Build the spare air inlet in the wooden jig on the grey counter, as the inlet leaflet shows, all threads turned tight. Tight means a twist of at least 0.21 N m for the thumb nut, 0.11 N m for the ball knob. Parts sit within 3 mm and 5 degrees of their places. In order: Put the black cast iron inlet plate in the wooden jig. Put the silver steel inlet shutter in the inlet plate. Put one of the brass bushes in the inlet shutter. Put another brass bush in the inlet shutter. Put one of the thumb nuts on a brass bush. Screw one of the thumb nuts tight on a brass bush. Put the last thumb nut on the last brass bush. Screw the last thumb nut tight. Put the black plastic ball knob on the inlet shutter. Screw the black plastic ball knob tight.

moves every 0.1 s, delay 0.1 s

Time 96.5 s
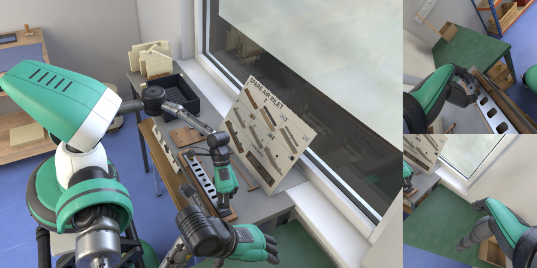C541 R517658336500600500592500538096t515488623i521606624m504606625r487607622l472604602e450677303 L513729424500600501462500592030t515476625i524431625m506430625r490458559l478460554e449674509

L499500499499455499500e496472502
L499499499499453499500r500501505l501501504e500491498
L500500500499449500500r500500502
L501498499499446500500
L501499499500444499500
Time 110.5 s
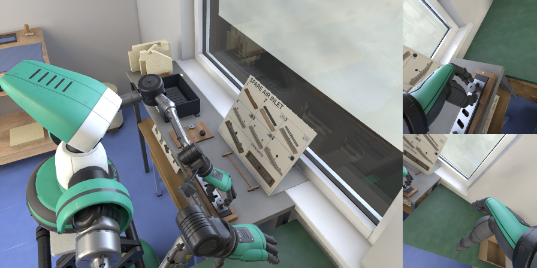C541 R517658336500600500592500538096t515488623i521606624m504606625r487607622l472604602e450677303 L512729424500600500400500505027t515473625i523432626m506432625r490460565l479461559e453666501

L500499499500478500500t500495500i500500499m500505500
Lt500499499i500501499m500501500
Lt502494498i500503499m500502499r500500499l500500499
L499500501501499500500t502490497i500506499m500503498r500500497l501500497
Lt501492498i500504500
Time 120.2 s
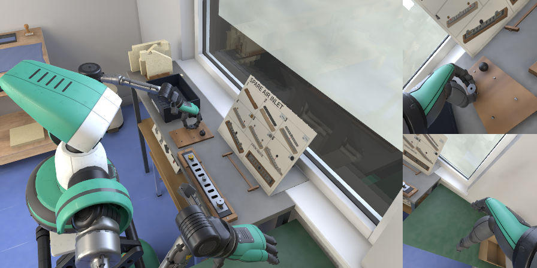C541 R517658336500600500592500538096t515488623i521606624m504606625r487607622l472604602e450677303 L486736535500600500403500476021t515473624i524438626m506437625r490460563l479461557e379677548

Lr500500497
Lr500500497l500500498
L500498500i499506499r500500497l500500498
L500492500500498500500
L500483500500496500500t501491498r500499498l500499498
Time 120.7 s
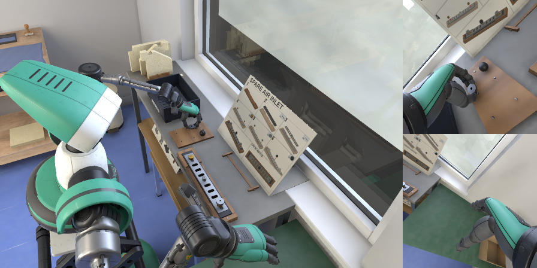C541 R517658336500600500592500538096t515488623i521606624m504606625r487607622l472604602e450677303 L486735535500600500403500476021t515473624i524438626m506437625r490460559l479460553e379677548

L499470497500493500500i499506498m500504499
L499462492500491500500t502490498r500499498
L500466475500490500500t502489498i499507498r499499499l500499499
L500477458500490500500t502488497m500504498e520488500
L500488446501490500500t502487497r499499499
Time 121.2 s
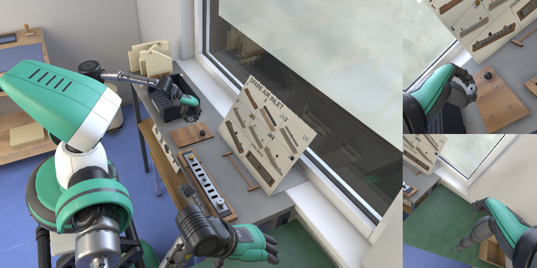C541 R517658336500600500592500538096t515488623i521606624m504606625r487607622l472604602e450677303 L486722528500600500407500463021t515473624i524438626m506437625r490459557l478459552e381675548

L500494443501490500500r500498499
L499499442500491501500i498508497
L499498443499491500500e545488492
L500498443500491500500e550485488
L500498443500491500500e554484482
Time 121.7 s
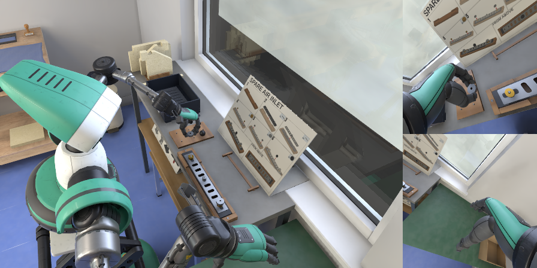C541 R517658336500600500592500538096t515488623i521606624m504606625r487607622l472604602e450677303 L485719498501600501415501447020t515473624i523438625m506437625r490457556l478459551e403668545

L500498445500492501500
L499499452499492500500
L500508470499494500500
L501516489
L501516502500499501500
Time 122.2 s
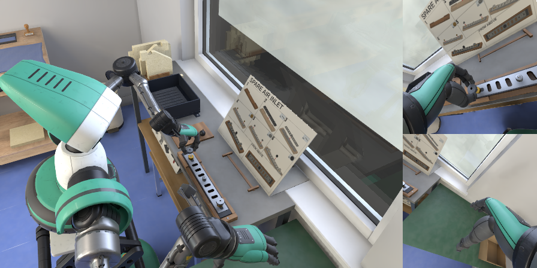C541 R517659335500600500592500538096t515488623i521606624m504606625r487607622l472604602e449677303 L485721479501600501422501438020t515473624i523438625m506437625r490457556l478459551e422665537

L500511505
L500505504
L500503502
L500502501
hold
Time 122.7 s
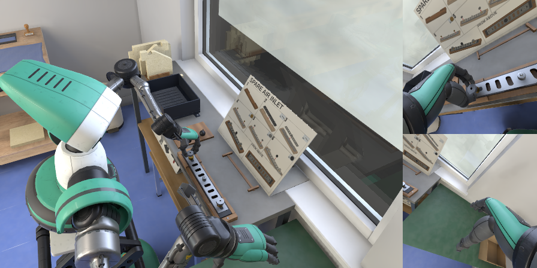C541 R517658336500600500592500538096t515488623i521606624m504606625r487607622l472604602e449677303 L486725480500600501422500437020t515473624i523438625m506437625r490457556l478459551e422667537

hold
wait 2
L500500500
L501501502
L501502503
hold
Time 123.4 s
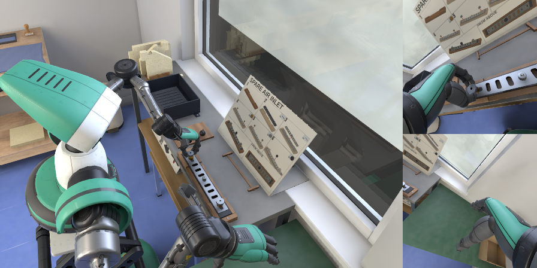C541 R517658336500600500592500538096t515488623i521606624m504606625r487607622l472604602e449677303 L486726481500600501422500438020t515473624i523438625m506437625r490457556l478459551e422668537

L500502502
hold
L500502502
L500502501
L500503501
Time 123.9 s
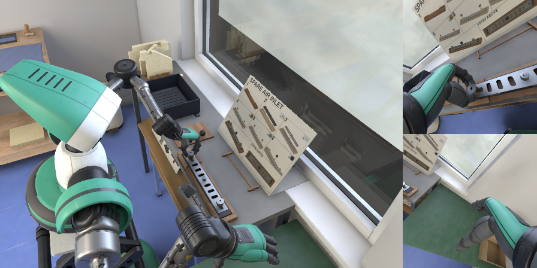C541 R517658336500600500592500538096t515488623i521606624m504606625r487607622l472604602e449677303 L486727482500600501422500437020t515473624i523438625m506437625r490457556l478459551e421668538

L500502500
L500502500
hold
L500502500
hold
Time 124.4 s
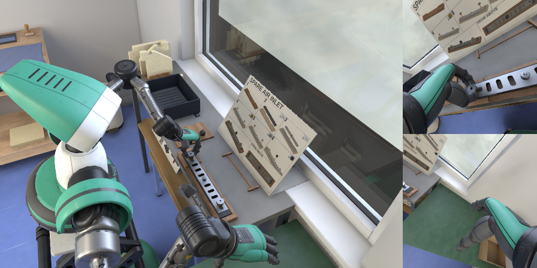C541 R517658336500600500592500538096t515488623i521606624m504606625r487607622l472604602e449677303 L486728482500600501422500437020t515473624i523438625m506437625r490457556l478459551e421669538

L499502500
hold
L500500500
hold
Lt501488497i499508498m500504499
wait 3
L500500500500503500500
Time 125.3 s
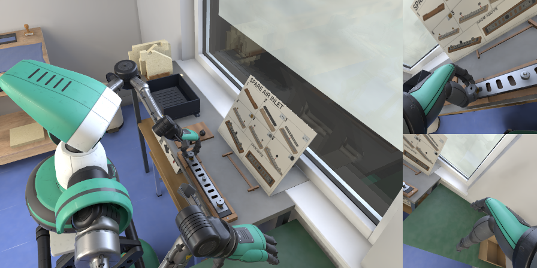C541 R517658336500600500592500538096t515488623i521606624m504606625r487607622l472604602e449677303 L486728482500600501422500437020t515473624i524438626m506437625r490457556l478459551e421669538

L499500500500517500500t501484496i498510497m499506498
L499500500500534500500t501483495
L499501501500549500500i499511497e455506519
L499501501500556501500i499511496
L499500501500556500500
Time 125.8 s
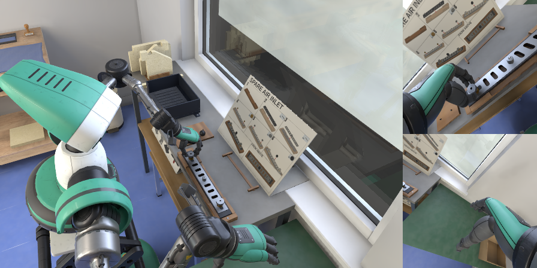C541 R517658336500600500592500538096t515488623i521606624m504606625r487607622l472604602e449677303 L486728482499600501400499492019t515472624i524437626m506437625r490457556l478459551e406671545

L499501501500552501500
L499501501500549500500e486502503
L500501501499547500500
L500501501499547500500
L500501501500550501500e519515496
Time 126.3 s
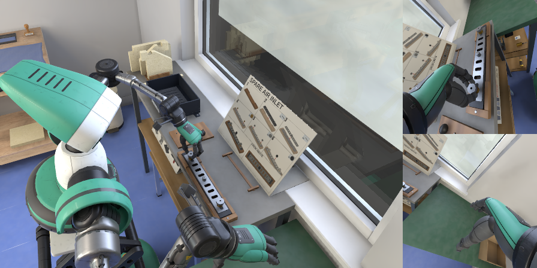C541 R517658335500600500592500538096t515488623i521606624m504606625r487607622l472604602e449677303 L486728482500600501423500563019t515472624i524437625m506437625r490457556l478459551e400672546

L500501501500555501500
L500501501500559502500
L500501501500560502500
L500501501500561501500e548506478
L500501501500561501500
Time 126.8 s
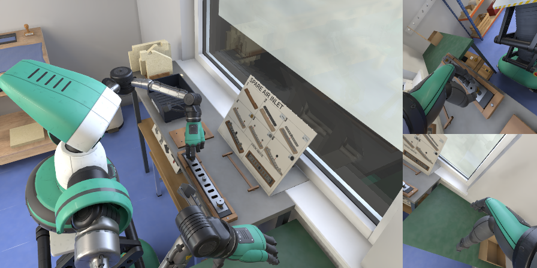C541 R517658335500600500592500538096t515488623i521606624m504606625r487607622l472604602e449677303 L486728482501600501507499600019t515471624i524437625m506437625r490457556l478459551e414679542

L500500501501561501500e548494469
L500500500501561502500
L500500500502561501500e539488467
L500500500502560501500e532477468
L500499500502542501500e520475477
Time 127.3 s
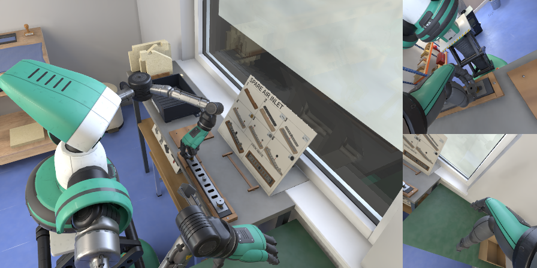C541 R517659336500600500592500538096t515488623i521606624m504606625r487607622l472604602e449677303 L486728482501600500590499544019t515472624i524437625m505437625r490457556l478459551e435677528

L500499501501520501500
hold
Lt501485496m501505498
Lt501489497i498509497m501503498
Lt501487496i498510497m500505498
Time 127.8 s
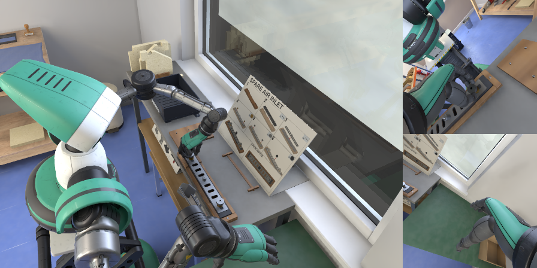C541 R517658336500600500592500538096t515488623i521606624m504606625r487607622l472604602e449677303 L486728482500600500598500518020t514472624i524437625m506437625r490457556l478459551e440671522

L500499500t502485496i498511497m500506498e500494499
Le501492498
L500498500t502484495
L500499500t502483495i498512496m500507498
hold
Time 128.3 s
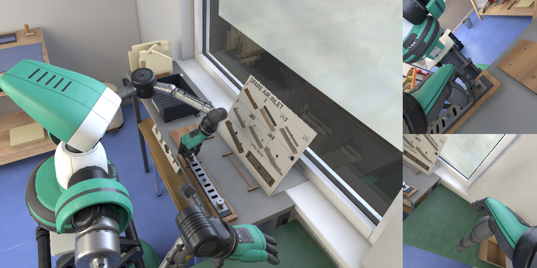C541 R517658336500600500592500538096t515488623i521606624m504606625r487607622l472604602e450677303 L486728482500600500598500519020t515472624i524438626m507437625r490457556l478459551e441669522

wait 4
L500500501t502487497i498509497m500505498
L500501501500498500500t501496499i499503499m500502499
L500501501500489500500t500501500i500499500m500499500
L500501500500478500500t500501500i500499500
L500501500500463499500t500501500i500498500m500498500
L500500501500452499500t500502500i500498500m500498500e475503525
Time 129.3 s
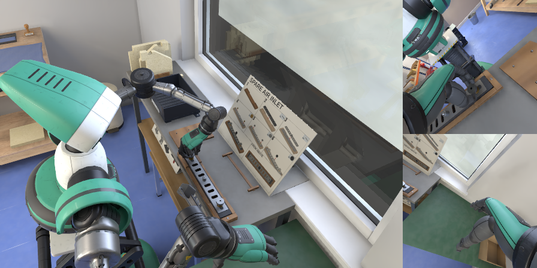C541 R517658336500600500592500538096t515488623i521606624m504606625r487607622l472604602e450677303 L486728482500600501593500538023t514474624i524436626m507435625r490457556l478459551e437671525

L499500501499445499500t500504500i500494500m500495500r500501501l500501501
L499499500499444499500t501502500i500493500m500495500r500500503l500501504e461498530
L499500500499443499500i500495499r500501504l500501503
L500499500499443499500i500499500m500499500r500503505l501501506e455496526
L499500500499443499500i500501500r500502506
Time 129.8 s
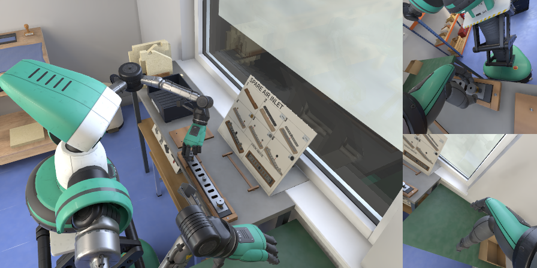C541 R517658336500600500592500538096t515488623i521606624m504606625r487607622l472604602e449676303 L486728482500600502534498594033t515476624i524429625m507429625r490457559l478460554e423670537

L499499500499444498500l501501504e455490518
L499499500499447498500r500499503
L499499499499450498500r500500502
L499499499499453499500e476484503
L499499499499456499500
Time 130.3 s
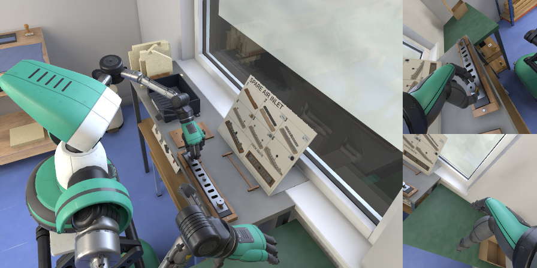C541 R517658336500600500592500538096t515488623i521606624m504606625r487607622l472604602e450677303 L486728482500600501438499578032t515476624i524430625m507429625r490460565l479461559e402665545

L500499499499458499500
L500500499500457499500
L500499499500456499500
L500499499500452499500
L500499499500448499500
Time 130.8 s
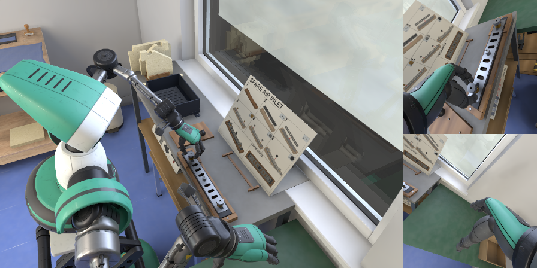C541 R517658336500600500592500538096t515488623i521606624m504606625r487607622l472604602e450677303 L486728482500600500403499523032t515476624i524430625m507429625r490460566l479461559e401660544

L501500499500445499500
L501500499500444499500e551487473
L500500500501443500500
L500499500501443501500e551492464
L499500499500443501500t500496500i500505500m499505500
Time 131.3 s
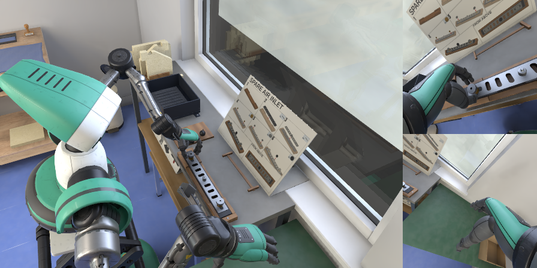C541 R517658336500600500592500538096t515488623i521606624m504606625r487607622l472604602e449677303 L486728482501600500430500429032t515476624i524430625m507429625r490460566l479461559e426655531

L500501499500444501500e539500466
L499500499501455501500i500506500m500505500e528494470
L499499499501476501500t500497500i500506500m500505500
Lt500502500i500506500m500501500
L499500500500499501500t500499500i499502499m500502499
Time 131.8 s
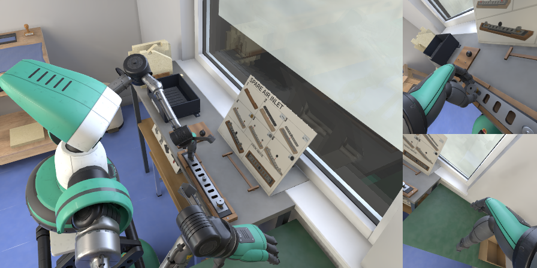C541 R517658335500600500592500538096t515488623i521606624m504606625r487607622l472604602e449677303 L486728482501600501492501400023t515473624i524436626m506434626r490460566l479461559e437654521

Lt501494498i499503498m500504498r500500499l500500499
L499500499t501488498i499505498m500506498r500500497l500500497
L499499499500503500500t501492498m500504498l501500497
L499499499500517500500i499505499r500500497e491493506
L499500500500533500500r500500497l501499498
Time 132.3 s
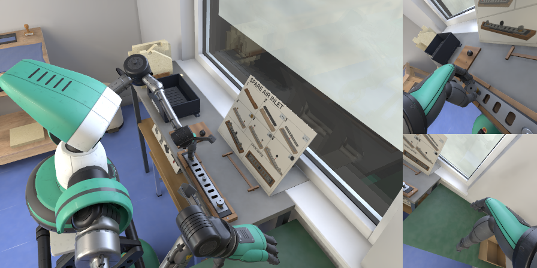C541 R517658336500600500592500538096t515488623i521606624m504606625r487607622l472604602e449677303 L486728482500600501489501401020t515471624i524436625m506435625r490460563l479461557e436653521

L499499500500548500500t500493498i499506498m500505498l500500498
L499499500500556501500t499492498i499507498m500506498r500500497l500500498e461498531
L499499499501559501500t499490498r500500497l500500498
L499499499501560500500l500499498e449508534
L498500499500561500500r500499498l500499498
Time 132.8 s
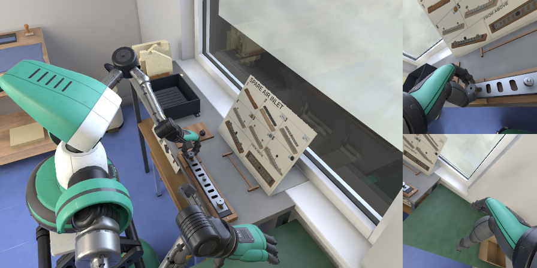C541 R517658336500600500592500538096t515488623i521606624m504606625r487607622l472604602e450677303 L486728482499600501423500436020t516471624i524437625m506436625r490460559l479461554e422652532

L498500499500560500500e451516525
L498500500500554501500
L498500500499548501500r499499499l500499499
L499500500499544501500e485507506
L499500500499542500500
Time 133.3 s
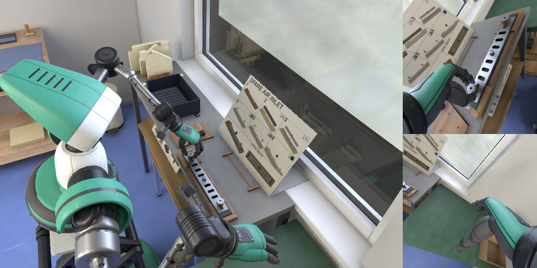C541 R517658336500600500592500538096t515488623i521606624m504606625r487607622l472604602e449677303 L486728481499600502406499533020t515471624i524437625m506435625r490459557l478459552e401659544

L499500500499540500500t501491497r500499499e501521505
L499500501499541500500
L499500501500545501500
L499500500500549501500
L499500500500554501500
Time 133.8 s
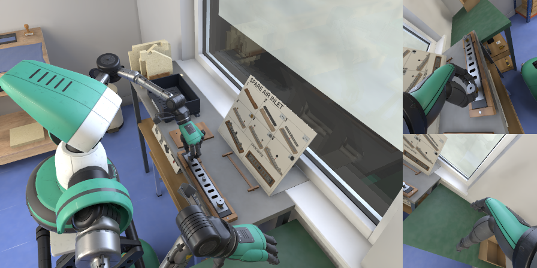C541 R517658336500600500592500538096t515488623i521606624m504606625r487607622l472604602e450677303 L486728481500600501452499588020t515471624i524437625m506435625r490458556l478459551e406668544

L499500501500558500500e542511485
L499500501500560500500
L499500501501560501500e547501474
L500500501501560501500
L500499501501561501500
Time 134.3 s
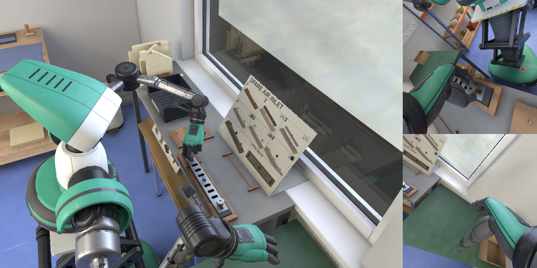C541 R517658336500600500592500538096t515488623i521606624m504606625r487607622l472604602e449677303 L486728482501600500547499588020t514472624i524438625m506436625r490458556l478459551e428671534

L500500501501561501500e537499468
L500500501501559501500t502491498i499504499m500505499r500499500e532491468
L500499500502541501500t500496499i499502499m500502499
Lt499500500i500499500m500499500r500501500
L499500501501495499500t499501500i500499500m500498500r500501500
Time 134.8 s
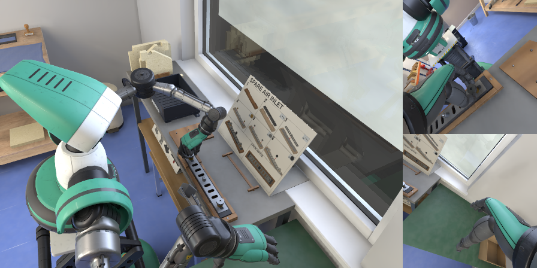C541 R517658335500600500592500538096t515488623i521606624m504606625r487607622l472604602e449677303 L486728482500600501598500520021t516472624i524437625m506436625r490457556l478459551e440670522

L499500501500481499500t499502500i500498500m500498500e492499509
L499500500500466499500t499502500i500498500m500497500
L500499500499453499500t500503500i500497500m500497500e477499523
L499499500499445499500
L499499501499443499500t500501500i500497500m500498500r500500501l500501501
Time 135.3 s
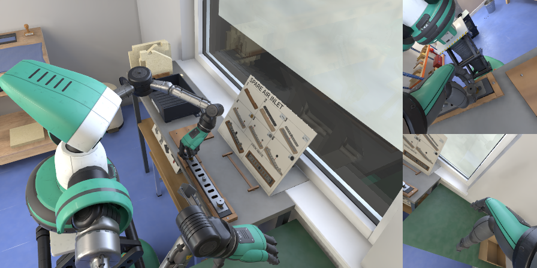C541 R517658336500600500592500538096t515488623i521606624m504606625r487607622l472604602e449677303 L486729482500600501582499557027t514476624i524435625m506432625r490458556l478459551e435670528

L499500500499443499500i500497500r500502503l501502503e458499529
L500499500499443499500i500497500m500499500r500501506l501502505
L500499499499444499500r500501504e453492523
L500499500499444499500r500500503
L500499500499446498500r500500502l500500502
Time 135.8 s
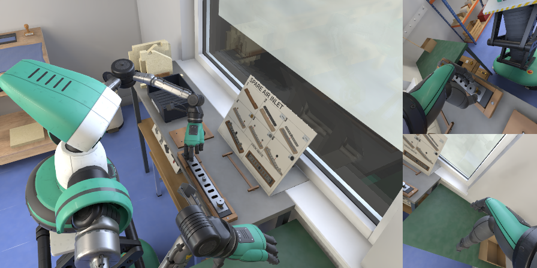C541 R517658336500600500592500538096t515488623i521606624m504606625r487607622l472604602e449677303 L486729482499600502491498600031t515477624i524430625m506430625r490460562l479461556e411668542

Re500501500 L500499500499448498500r500500502e466482507
L499499499499452498500r500500502l500500502
L500498499499456498500r500500502l500500502e484475498
L500499498499459499500r500500502e491487499
L500499499500458499500e499500500
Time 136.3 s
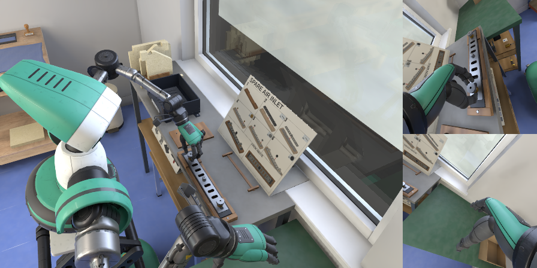C541 R517658336500600500592500538096t515488623i521606624m504606625r487607622l472604602e449677303 L486728482500600501420499560032t515477624i524430625m506430625r490460565l479461559e400659544

L500500500500456499500
L501498500500454498500
L500499499500450499500
L501499499500446499500
L501500499500444499500e549486475
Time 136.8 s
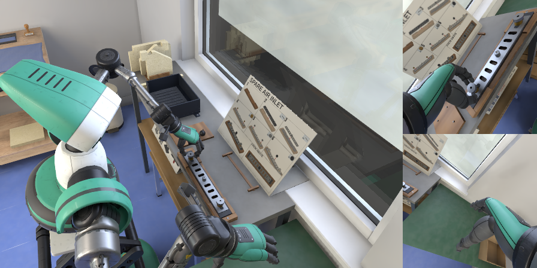C541 R517658336500600500592500538096t515488623i521606624m504606625r487607622l472604602e450677303 L485728482500600500400500494032t515477624i524430625m506430625r490460566l478461559e406659543

L501500500501443499500
L500500500501443500500
L500499499500443500500t500497500i500503500m500503500e547499466
L499500499500444501500t500496500i500504500m500504500e540500467
L499499499501450501500i500504500m500504500e532493466
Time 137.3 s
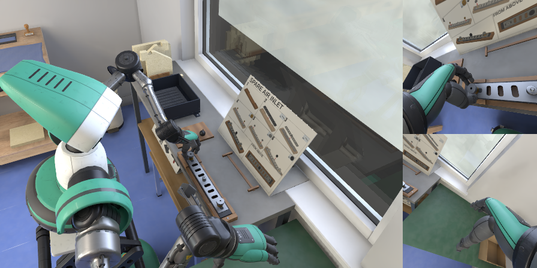C541 R517658336500600500592500538096t515488623i521606624m504606625r487607622l472604602e450677303 L486729482501600500448500414031t515476624i524431625m506431625r490460566l478461559e429655529

L499501499501469501500t500497500i500504500m500505500
Lt500497500i500504500m500505500
Lt500497500i499505500m500499500
Lt501500500i499500500m500501500
Lt501495499i499501499m500503499
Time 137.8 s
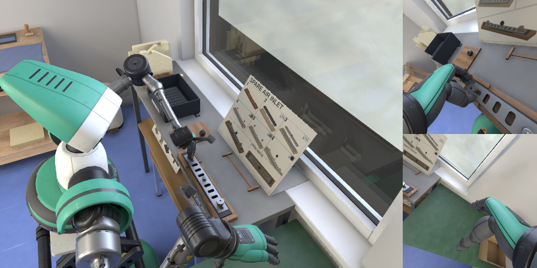C541 R517658336500600500592500538096t515488623i521606624m504606625r487607622l472604602e450677303 L486728482501600501492501400022t514473624i524436626m506435626r490460566l478461559e437654520

Lt501491498i499504499m500506498r500500497l501499498
L499500500500505500500
L499500500500520500500r500500497l501499497e489494509
L499499500500536501500t500492498r500500497
L499499500500550501500l500500498e468493526
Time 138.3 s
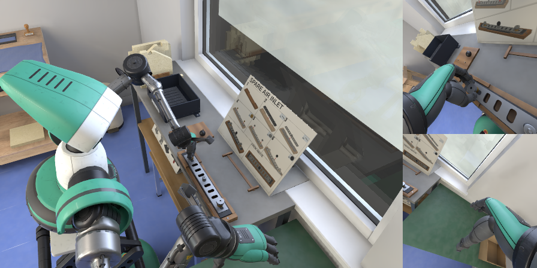C541 R517658336500600500592500538096t515488623i521606624m504606625r487607622l472604602e450677303 L486728481500600501475501403021t515472624i524436626m506436625r490460563l479460557e433652524

L499500500500557501500t499491497i500505498m500505498r500500497l500500498
L499500500500560500500t499490497i499506498m500506498r500500497l500500498e451504535
L499500500500560500500t499489497i499507498m500507498l500500498
L499499500500559500500t500488497r500499497l500499498e447513530
L498500500500557500500l500499498
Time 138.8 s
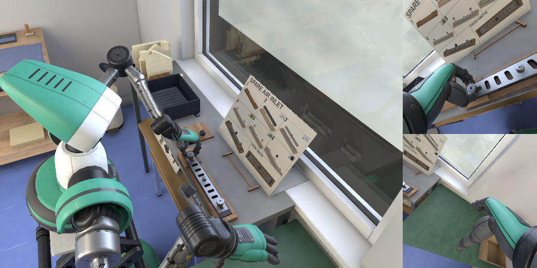C541 R517658336500600500592500538096t515488623i521606624m504606625r487607622l472604602e450677303 L486729481500600501410500457020t515471624i524436625m506436625r490460559l479460554e416653537

L498500500500551500500i499506498
L498500500500546501500t500489497r499499499l500499499
L499500500500542501500
L499500500499542501500
L499500501499541501500r500498499e501522506
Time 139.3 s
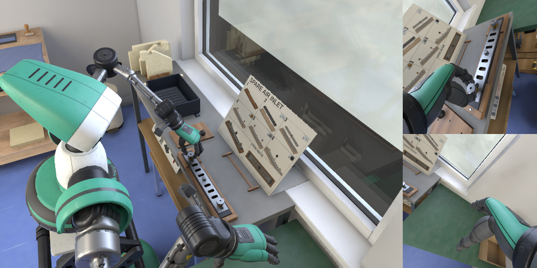C541 R517658336500600500592500538096t515488623i521606624m504606625r487607622l472604602e449677303 L486729481500600502408499540020t514471624i524436625m507435626r490458556l478458551e401659544

L499500501499543501500
L499500501500546501500
L499500500500550501500
L499500500500554501500e537511489
L499500500500558501500
